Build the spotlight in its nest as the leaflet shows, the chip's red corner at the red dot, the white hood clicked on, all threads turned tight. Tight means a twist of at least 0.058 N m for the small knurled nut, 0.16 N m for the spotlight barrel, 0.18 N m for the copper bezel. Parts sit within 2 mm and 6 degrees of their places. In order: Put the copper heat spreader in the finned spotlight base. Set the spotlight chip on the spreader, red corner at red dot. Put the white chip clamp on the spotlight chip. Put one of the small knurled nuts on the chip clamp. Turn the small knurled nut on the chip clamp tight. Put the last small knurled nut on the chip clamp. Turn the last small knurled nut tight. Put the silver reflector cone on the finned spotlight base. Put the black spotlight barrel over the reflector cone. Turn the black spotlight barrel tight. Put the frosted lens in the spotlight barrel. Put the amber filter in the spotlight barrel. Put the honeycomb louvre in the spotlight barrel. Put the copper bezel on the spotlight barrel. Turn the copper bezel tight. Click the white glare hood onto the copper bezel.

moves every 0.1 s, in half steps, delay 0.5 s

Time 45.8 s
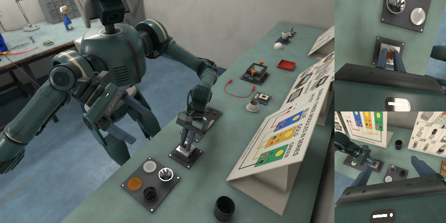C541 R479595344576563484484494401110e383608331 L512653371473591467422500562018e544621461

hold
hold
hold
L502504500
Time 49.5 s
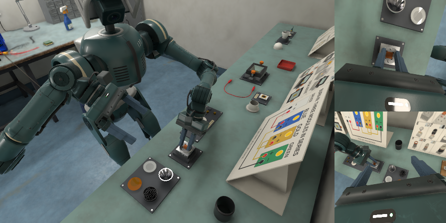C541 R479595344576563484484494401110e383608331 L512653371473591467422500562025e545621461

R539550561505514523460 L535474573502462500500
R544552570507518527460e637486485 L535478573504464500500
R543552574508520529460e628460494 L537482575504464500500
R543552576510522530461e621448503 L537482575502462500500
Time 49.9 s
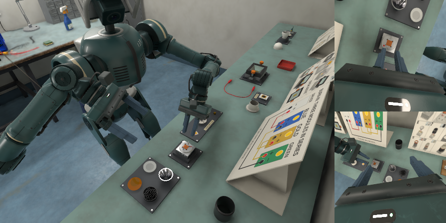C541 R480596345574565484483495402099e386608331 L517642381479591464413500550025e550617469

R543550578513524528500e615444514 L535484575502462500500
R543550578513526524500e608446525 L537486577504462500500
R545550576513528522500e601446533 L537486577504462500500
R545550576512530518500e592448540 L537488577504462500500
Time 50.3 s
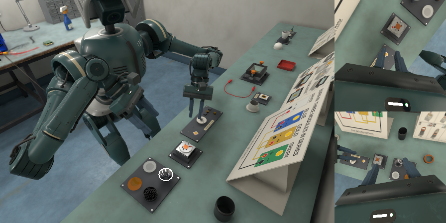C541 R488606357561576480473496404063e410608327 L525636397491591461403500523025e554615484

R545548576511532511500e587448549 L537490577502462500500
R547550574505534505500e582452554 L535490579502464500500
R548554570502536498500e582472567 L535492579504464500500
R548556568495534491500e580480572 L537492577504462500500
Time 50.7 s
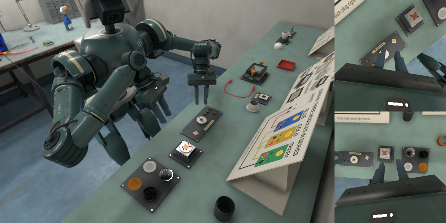C541 R498617374540589478457497410027e436596329 L533632414502592461400500494025e555612501

R547560564490532487500e577498578 L537494579502462500500
R543566558486530484500e571516581 L536496581502462500500
R538572549484528484500 L535498579502462502500
R528570534482524484500 L533500575502462502500
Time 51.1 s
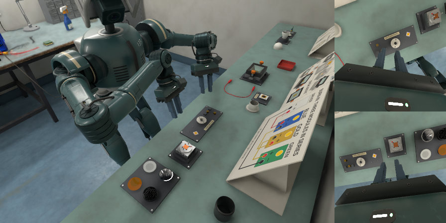C541 R508628391526594475437497423024e456585340 L541630431513593464406500466025e552607518

R517564522482520486500 L532502570502464500500
R509550511485516490500 L524506553502470500500
R504532502489510493500 L514510534502476502500
R500516500 L508508515502486500500
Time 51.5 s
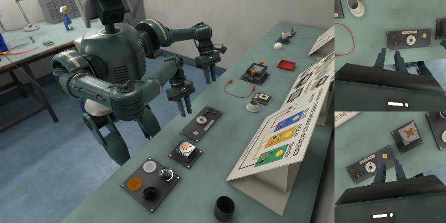C541 R518642405525589462419498441024e473584358 L549629449522593471420500440025e544601536

R500504500500502500500
R498502500
R500500500500500500500
R500500500
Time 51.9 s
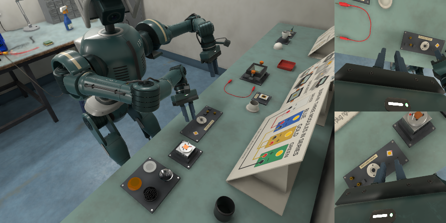C541 R523655410526580446410500456024e481592372 L556629463527594478439500421025e534593549

hold
hold
R503500492490502497500
R508502485481504492500
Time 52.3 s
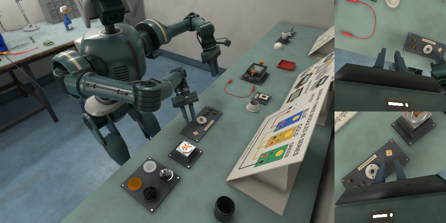C541 R523657410526579444409500458024e482593374 L557630465528594481444500417025e533592550

R510500483477504489500
R510500483475504489500
R508502485475504491500
R508504487479504491500
R505502493487502494500
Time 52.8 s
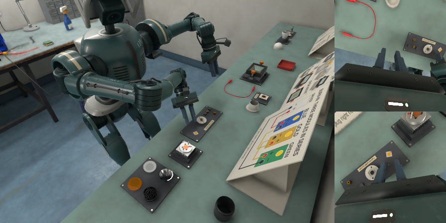C541 R523658409527575440409500459024e482593375 L557630465528594481444500417025e533592550

R500500498
hold
hold
hold
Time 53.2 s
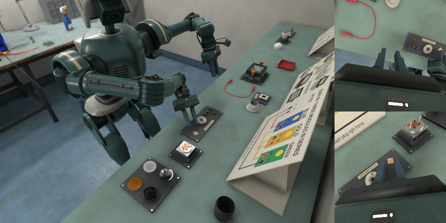C541 R525658406530561427408500462024e485593381 L557630465528594481444500417025e533592550

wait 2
R506504487
R511510475500500498500
R511512473
R509514477
R506514487
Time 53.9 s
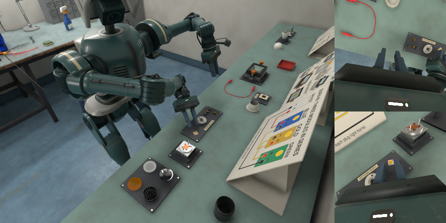C541 R526658405531558424407500462024e485594383 L557630465528594481444500417025e533592550

R502514496500500498500
R500512502
R500510502
R500506500
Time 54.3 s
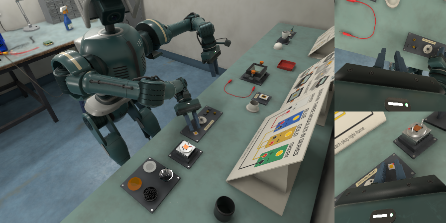C541 R528660400531557424407501462024e484594381 L557630465528594481444500417025e533592550

hold
hold
R500504500502500500490
hold
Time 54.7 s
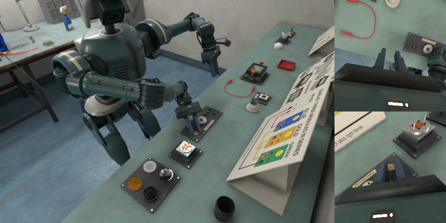C541 R528663399532557424407501462024e484596380 L557630465528594481444500417025e533592550

hold
hold
hold
hold
R500492500
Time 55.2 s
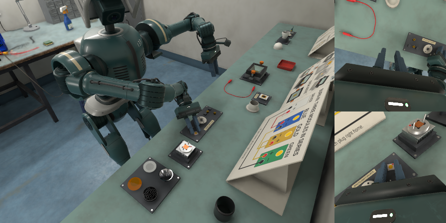C541 R528663399531557424407501463019e484596381 L557630465528594481444500417025e533592550

R500480500
R500474498502496502500
R500478498504492502500
R499484496506490503500
R500486496508490503500
R500488496507488505500
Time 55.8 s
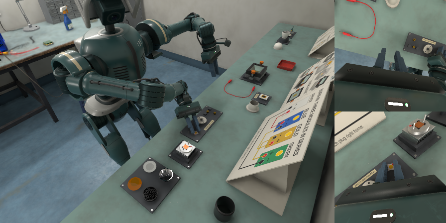C541 R528662399532557425407502462018e484596380 L557630465528594481444500417025e533593550

R499490496509486505500
R497490496509486505500
R497490496509486505500
R499492496507486505500
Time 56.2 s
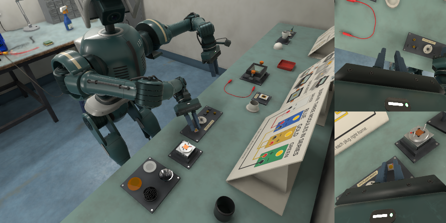C541 R528658399535561429410501457018e483591377 L557630465528594481444500417025e533592550

R499494494507486505500
R497492494507486507500
R497492494509484507500
R497494494509484507500
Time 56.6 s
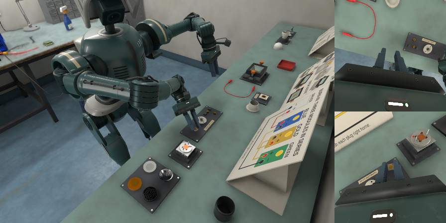C541 R527655398540567437415501448018e480588370 L557630465528594481444500417025e533592550

R497494494507486505500
R495494493505486505500
R495494493505486507500
R497494492507486507500
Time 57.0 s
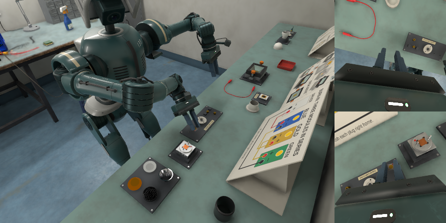C541 R527653397543572446421501438018e477585364 L557630465528594481444500417025e533592550

R497494492507484507500
R495494493505484507500
R495494493505484507500e478484479
R495494491505484507500
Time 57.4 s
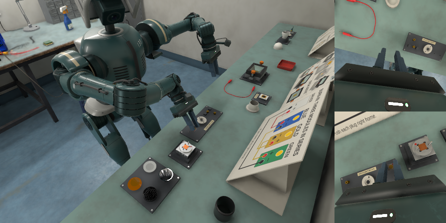C541 R526652395546576455429501430018e472582358 L557630465528594481444500417025e533592550

R493494489505484507500
R493494491505484505500
R495494491503482504500
R495496491503482506500
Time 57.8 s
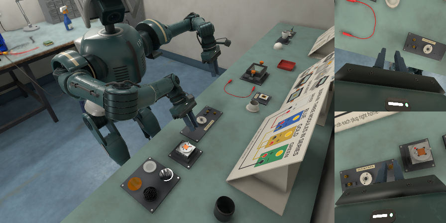C541 R525651393546581464437501422018e468580352 L557630465528594481444500417025e533592550

R493496489503482506500
R493494489501482504500
R493496491501482504500
R495496491501482504500
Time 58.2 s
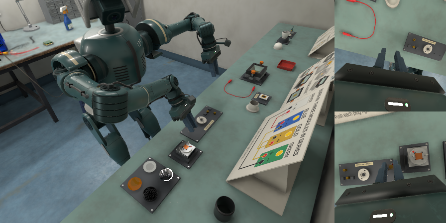C541 R524649391547584473448501415018e462578347 L557630465528594481444500417025e533592550

R495496489501482504500
R493494489501480504500
R494494487502480502500
R493496489502482502500
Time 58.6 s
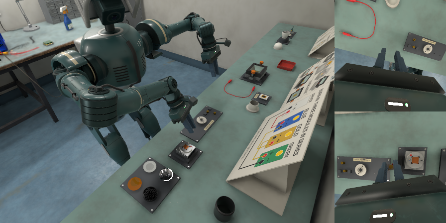C541 R522648389547586480460501408018e456577342 L557630465528594481444500417025e533592550

R493496489500480502500e477494489
R493496489500480500500e475492489
R493496489500480500500
R495496489500480500500
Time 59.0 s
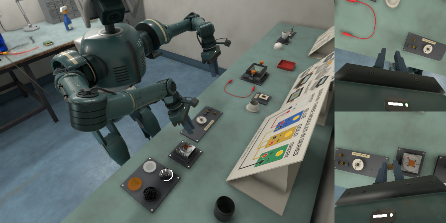C541 R521647387546588488474501403018e451576339 L557630465528594481444500417025e533592550

R496496487500482498500
R495496489500482496500
R495496489500482496500
R497498494
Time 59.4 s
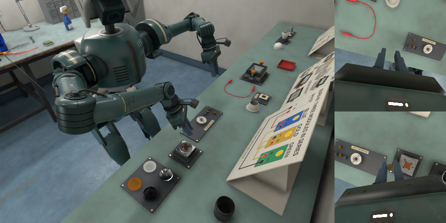C541 R520646384547588495489501401018e445575336 L557630465528594481444500417025e533592550

hold
hold
hold
R499500496500492498500
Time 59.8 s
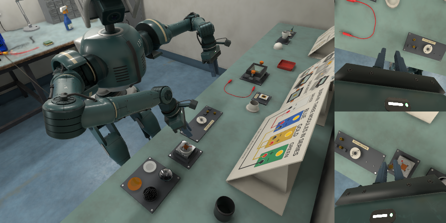C541 R519645382549587502504501400018e440575333 L557630465528594481444500417025e533592550

R495498491500484496500
R493498489501482494500
R495498489501482494500
R495498489501484494500
R495498489503486494500
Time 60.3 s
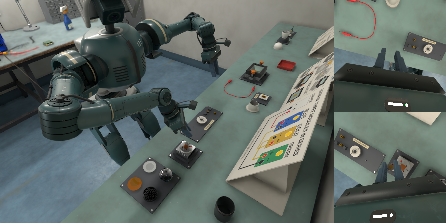C541 R518645382549587504506501400018e438576332 L557630465528594481444500417025e533592550

R495498491503486494500
R495498491501484494500
R495498491503484494500e476500495
R495498491503486494500
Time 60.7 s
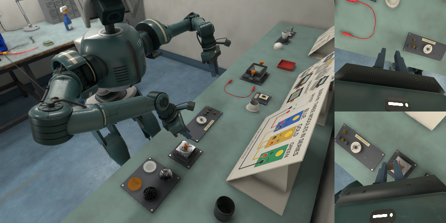C541 R517645379551585510519500402018e432577330 L557630465528594481444500417025e533592550

R497498492503488494500
R495500491503488494500 L500500500
R495498491503486494500
R495498491503486494500
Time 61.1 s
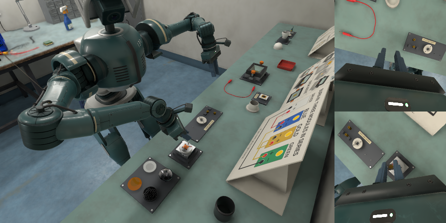C541 R516644377554583517530500405018e426579328 L557630465528594481444500417025e533592550

R497500494503488492500
R497500494503488492500
R495500491505488495500
R495500491505488495500
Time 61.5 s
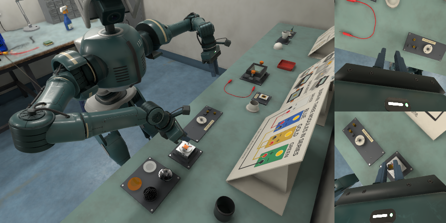C541 R515644375555580525540501408018e422580327 L557630465528594481444500417025e533593550

R497500494505488493500
R497500494505488493500
R495502493505488495500
R495500493505490495500
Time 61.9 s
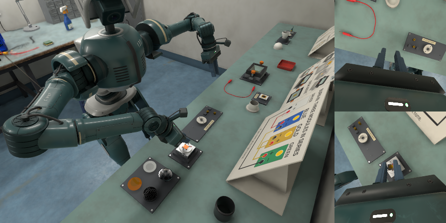C541 R514644374556576532549500413018e417583326 L557630465528594481444500417025e533593550

R495502493503490494500
R497502494503488492500
R497502494505488493500
R495504493507488495500
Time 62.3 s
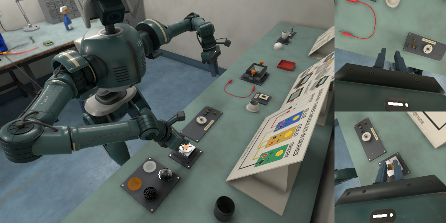C541 R513644372556572540557501418018e414587325 L557630465528594481444500417025e533593550

R495506495507488495500
R497506496505490495500
R497504496505490495500
R497504494505490495500
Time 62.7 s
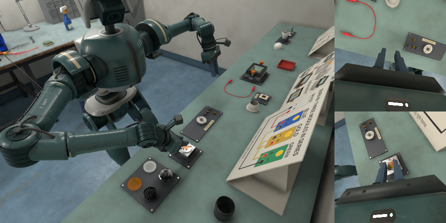C541 R512644371556569546564500423018e411591325 L557630465528594481444500417025e533593550

R497508496505490495500
R498508498505490495500
R498508500504492497500
R498510500504492497500
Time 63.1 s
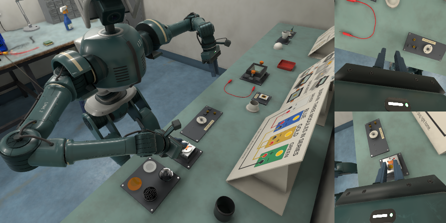C541 R511645369554564554570500429018e409596325 L557630465528594481444500417025e533593550

hold
hold
hold
hold
